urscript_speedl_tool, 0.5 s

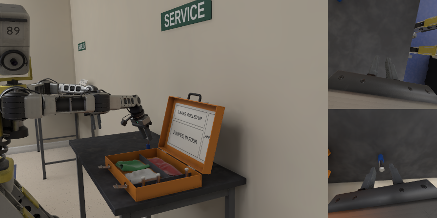R -97 383 1520, 28 93 25, -65 0 76, 38. L -374 343 1615, 17 93 -33, -91 2 -41, 19. Base. Camera 450, 0 16 99, 100 3 0

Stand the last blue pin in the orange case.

speedl(in_tool([0.000, 0.000, 0.018, 0.00, 0.00, 0.00]), a=5) # right
rq_move(166) # right
speedl(in_tool([0.000, 0.000, 0.000, 0.00, 0.00, 0.00]), a=5) # left
rq_move(212) # left
set_base([0.000, 0.000, 0.000])
